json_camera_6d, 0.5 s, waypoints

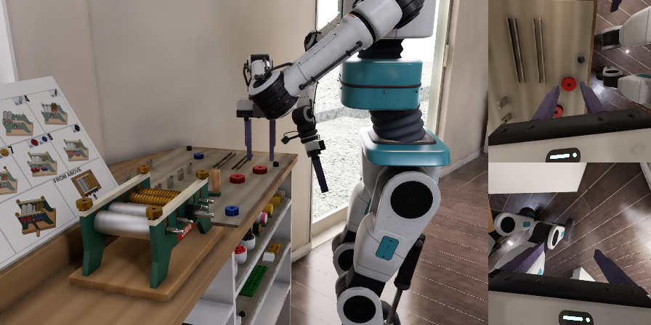R 281 81 1607, 29 95 10, 10 -14 99, 128. L 48 -19 1311, 2 95 30, 99 2 -15, 54. Base. Camera 1175, -2 -95 -30
{"right": {"position": [0.281, 0.081, 1.607], "rotation": [-0.951, 0.279, 0.137, 0.102, -0.136, 0.985], "gripper": 0.128}, "left": {"position": [0.048, -0.019, 1.311], "rotation": [0.146, -0.296, 0.944, 0.989, 0.025, -0.145], "gripper": 0.054}, "base": [0.000, 0.000, 0.000]}

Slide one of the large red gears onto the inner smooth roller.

{"right": {"position": [0.281, 0.081, 1.607], "rotation": [-0.951, 0.279, 0.137, 0.102, -0.136, 0.985], "gripper": 0.128}, "left": {"position": [0.047, 0.012, 1.320], "rotation": [0.146, -0.297, 0.944, 0.989, 0.026, -0.145], "gripper": 0.054}, "base": [0.000, 0.000, 0.000]}
